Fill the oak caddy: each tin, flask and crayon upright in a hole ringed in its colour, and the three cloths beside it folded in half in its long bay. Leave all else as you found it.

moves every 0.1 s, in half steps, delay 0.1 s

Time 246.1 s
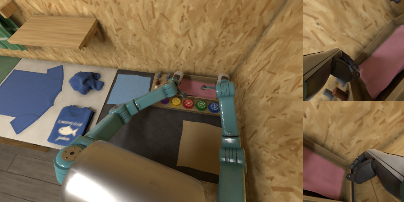C561 R586669368511597521545476586016t515531624i521562625m504563625e574654269 L535686390513592536464538415007t515465624i521443625m504443625e453659321

L498516506t500495499i500504499m500502500
L500512504t500499500i500501500m500501500
L499506502t500497499i500503499m500501499
Lt500501500i500499500m500499500
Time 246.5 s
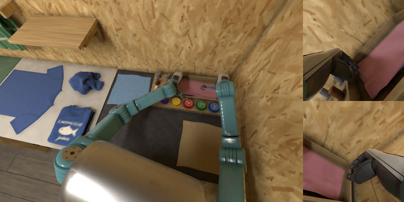C561 R586669368511597521545476586016t515531624i521562625m504563625e574654269 L534688391513592536464539415002t515462624i521445625m504445625e453659321

Lt500501501
Li500498501m500499501
hold
L500502500
L500506500
L500508500
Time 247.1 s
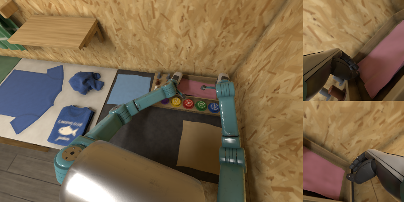C561 R586669368511597521545476586016t515531624i521562625m504563625e574654269 L534689391513592536464539415004t515462625i521444626m504444625e453660321

L502508501
hold
L501508506t500501500
L502508508
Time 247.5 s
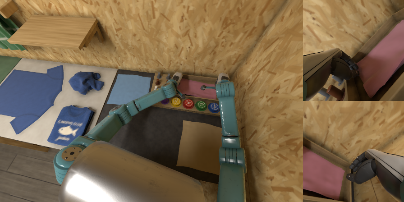C561 R586669368511597522545476586016t515531624i521562625m504563625e574654269 L535689391514592536464539415002t515461624i521444626m504444625e454660321

L503506511t500502500
L501506513t500503501
L502506515t500504501
L503506514
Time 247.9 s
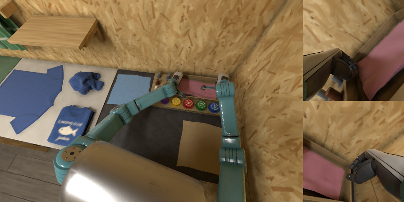C561 R586669368511597522545476586016t515531624i521562625m504563625e574654269 L535689393513592536464539415001t515460624i521444626m504444625e455659321

L503506514t500504501
L501506513
L500506512t500504501
L501508510
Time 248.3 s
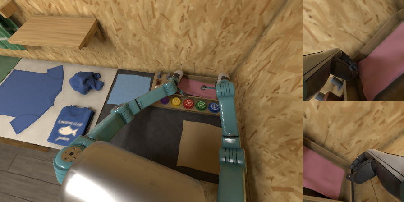C561 R586669368511597522545476586016t515531624i521562625m504563625e574654268 L536689395514592536464539415002t515462624i521444626m504446625e457657321

hold
Lm500495502
Lm500494502
Lm500493503
L498508506t500505501i500497500m500489503
L498500503t500511500i500492500m500483502
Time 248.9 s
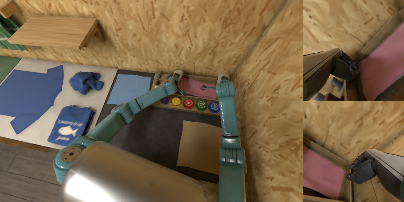C561 R586669368511597522545476586016t515531624i521562625m504563625e574654269 L536689396514592537465539415002t515463624i521444625m504448624e457657321

L498490499t500515500i500490500m500482502
L500476493497500501500t500516500m500481502
L501464484494502501500t500512500m500478503
L504456472492502502500t500499500m500482502
